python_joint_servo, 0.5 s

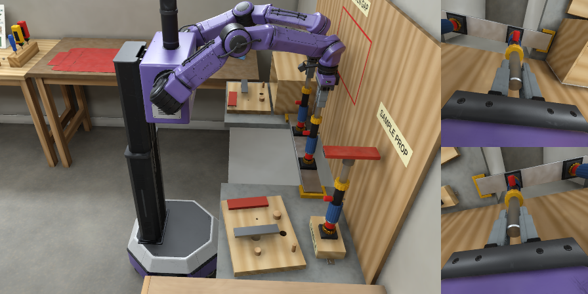R joints 135 -12 5 57 32 -92 38, 620 -121 1128, 1 0 -100, 0 100 0, 21. L joints 115 16 68 57 -25 -112 74, 616 119 1129, -1 0 -100, -1 100 0, 22. Torso joints 787. Base. Camera 283 -1321 1808, -2 80 -60, 100 4 1
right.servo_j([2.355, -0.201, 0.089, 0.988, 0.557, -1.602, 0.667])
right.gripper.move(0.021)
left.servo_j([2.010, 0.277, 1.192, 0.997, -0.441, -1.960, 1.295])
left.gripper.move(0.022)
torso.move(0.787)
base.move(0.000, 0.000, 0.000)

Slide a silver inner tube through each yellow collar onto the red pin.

right.servo_j([2.354, -0.202, 0.088, 0.998, 0.553, -1.587, 0.661])
right.gripper.move(0.040)
left.servo_j([2.005, 0.279, 1.189, 1.001, -0.447, -1.950, 1.291])
left.gripper.move(0.037)
